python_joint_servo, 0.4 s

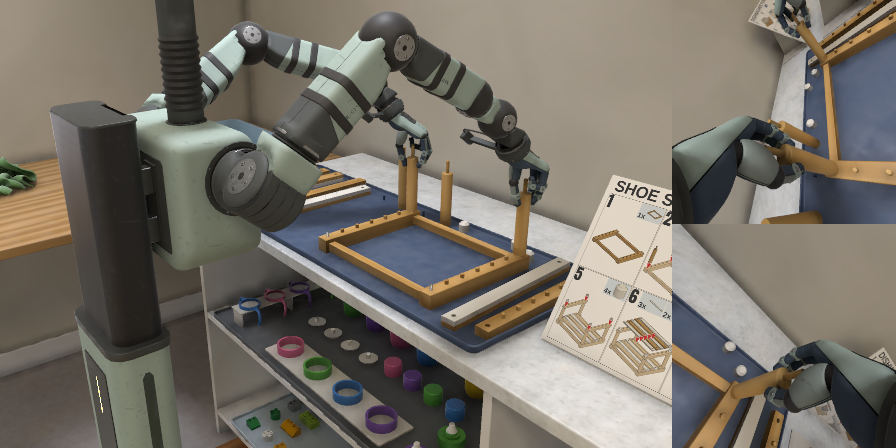R joints 140 7 0 87 7 -16 -2, 629 -267 158, -1 0 -100, 99 -15 -1, 20, tips 12 24 104, 20 56 105, 6 55 105, -8 34 50. L joints 126 10 32 71 8 -31 -51, 632 59 159, 1 1 -100, -65 76 0, 19, tips 13 -23 104, 20 -55 106, 5 -55 105, -8 -34 52. Torso joints 676. Base. Camera -428 -1072 634, 55 75 -38, 80 -60 -2
right.servo_j([2.442, 0.130, 0.001, 1.523, 0.127, -0.273, -0.038])
right.gripper.move(0.020)
right.move_thumb(0.012, 0.024, 0.104)
right.move_index(0.020, 0.056, 0.105)
right.move_middle(0.006, 0.055, 0.105)
right.move_ring(-0.008, 0.034, 0.050)
left.servo_j([2.201, 0.180, 0.562, 1.247, 0.134, -0.549, -0.884])
left.gripper.move(0.019)
left.move_thumb(0.013, -0.023, 0.104)
left.move_index(0.020, -0.055, 0.106)
left.move_middle(0.005, -0.055, 0.105)
left.move_ring(-0.008, -0.034, 0.052)
torso.move(0.676)
base.move(0.000, 0.000, 0.000)

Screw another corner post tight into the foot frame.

right.servo_j([2.317, -0.100, 0.076, 1.330, 0.638, -0.524, 0.598])
right.gripper.move(0.005)
right.move_thumb(0.015, 0.034, 0.101)
right.move_index(0.019, 0.052, 0.104)
right.move_middle(0.005, 0.051, 0.104)
right.move_ring(-0.008, 0.035, 0.048)
left.servo_j([1.927, 0.110, 0.576, 0.682, -0.193, -1.214, -1.277])
left.gripper.move(0.004)
left.move_thumb(0.012, -0.033, 0.101)
left.move_index(0.019, -0.050, 0.104)
left.move_middle(0.005, -0.050, 0.103)
left.move_ring(-0.008, -0.034, 0.049)
